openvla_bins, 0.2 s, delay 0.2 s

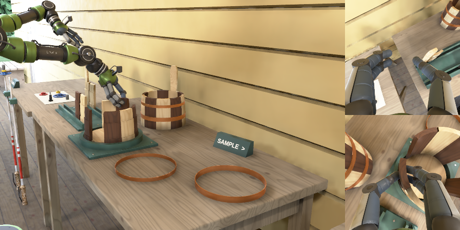R -205 -51 1440, 50 86 -11, -44 14 -89, 6, tips 0 -12 144, 12 11 146, -12 10 146. L -498 -375 1878, 69 63 36, 3 46 -89, 43, tips 0 31 146, 12 -30 147, -12 -30 147. Base. Camera 481, 0 -96 -27

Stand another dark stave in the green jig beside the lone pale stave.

128 132 129 128 128 128 0 128 128 128 128 127 127 128 128 128 128 128 128 128 128 128 88 128 128 128 128 128 128 128 128 128 128 128 128
